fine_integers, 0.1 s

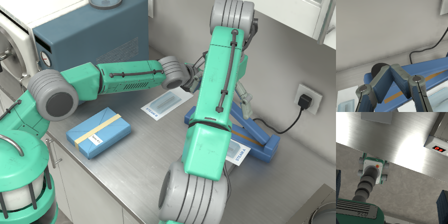R 499 -152 495, 0 0 -100, 0 -100 0, 116. L 805 36 260, 81 -20 -55, -25 -97 0, 0. Base. Camera -139 -473 1161, 58 42 -70, 60 -80 2
49932,-15192,49487,31415,0,-32,11600,80464,3623,26018,26441,-3363,14345,0,0,0,0

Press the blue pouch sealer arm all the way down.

49951,-15175,49478,31397,0,-14,11600,80399,3741,26122,26438,-3359,14341,0,-8,-1,1
